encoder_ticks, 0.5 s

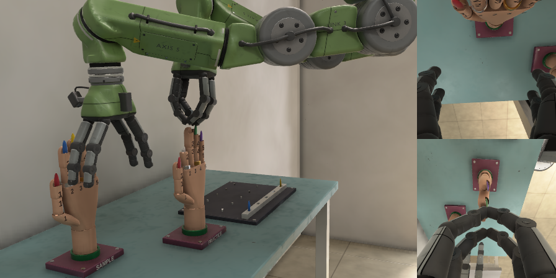R joints -48 13 56 48 136 139 -11, 408 222 1071, -3 21 -98, -99 -15 -1, 0, tips 19 -3 146, 18 5 146, -18 6 147, -18 -6 147. L joints 36 -18 90 31 133 130 -173, 423 448 1008, 0 0 -100, 0 -100 0, 126, tips 18 74 147, 18 -74 147, -18 -74 147, -18 74 147. Torso joints 816. Base. Camera -144 1014 1185, 53 -83 -16, -84 -54 -3
1505,2193,2688,2593,3596,3635,1923,0,19,-3,146,18,5,146,-18,6,147,-18,-6,147,2459,1842,3076,2400,3562,3527,78,126,18,74,147,18,-74,147,-18,-74,147,-18,74,147,816,0,0,2048

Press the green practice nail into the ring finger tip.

1514,2155,2749,2589,3554,3686,1877,0,19,-11,146,18,11,146,-18,11,146,-18,-11,146,2459,1840,3079,2401,3561,3528,78,126,18,74,147,18,-74,147,-18,-74,147,-18,74,147,816,0,0,2048
